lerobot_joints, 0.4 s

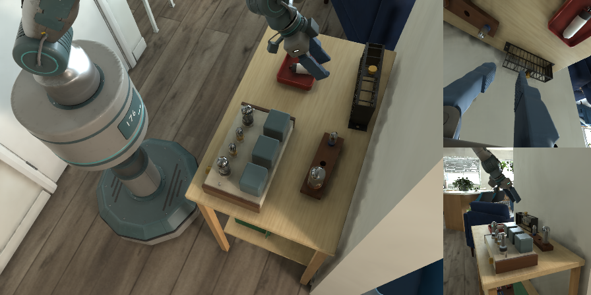R joints -15 36 101 -42 10 50, 716 155 228, 59 4 -81, -8 100 -1, 40. Torso joints 244. Camera 687 -519 1038, -20 41 -89, 97 22 -11
{"j1.pos": -15.1, "j2.pos": 35.8, "j3.pos": 100.9, "j4.pos": -42.3, "j5.pos": 10.0, "j6.pos": 50.0, "grip.pos": 45, "t1.pos": 244.1}

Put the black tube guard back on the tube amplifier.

{"j1.pos": -20.2, "j2.pos": 47.0, "j3.pos": 86.9, "j4.pos": -56.7, "j5.pos": 12.8, "j6.pos": 68.4, "grip.pos": 45, "t1.pos": 244.0}
